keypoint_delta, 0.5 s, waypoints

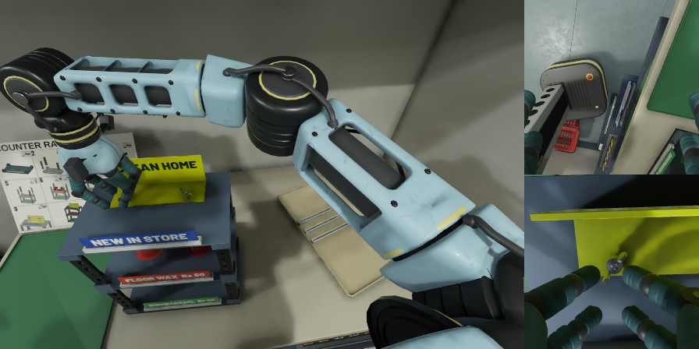R -277 353 305, -1 100 1, 100 1 7, 16, tips 19 -16 132, 19 16 131, -19 16 131, -19 -16 131. L -486 455 -56, 8 100 4, -38 0 93, 112, tips 19 66 131, 19 -66 131, -19 -66 131, -19 66 131. Base. Head -32 44. Camera 1576, 0 70 72, 100 0 0

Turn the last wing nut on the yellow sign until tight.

R520502497529501504467492561t500500500i500500500r500500500 L500500500500500500500500500t500500500i500500500m500499500r500500500 B500500500
